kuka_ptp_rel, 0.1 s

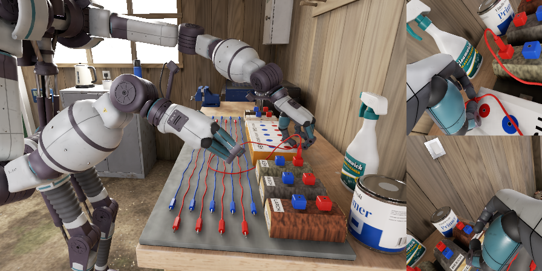R joints 10 19 9 122 3 -67 85, 662 -386 171, 74 35 -58, 43 -90 0, 4, tips 24 41 133, 26 76 135, 9 54 93. L joints 89 11 -105 60 67 -34 23, 878 -109 72, 14 6 -99, -76 64 -7, 0, tips 23 -45 133, 28 -71 136, 9 -55 81. Torso joints 567. Base. Camera 637 -880 377, -9 94 -33, 100 9 0

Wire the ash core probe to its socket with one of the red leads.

L: PTP_REL {A1 0.33, A2 0.23, A3 0.18, A4 0.55, A5 -0.03, A6 -0.41, A7 0.17}
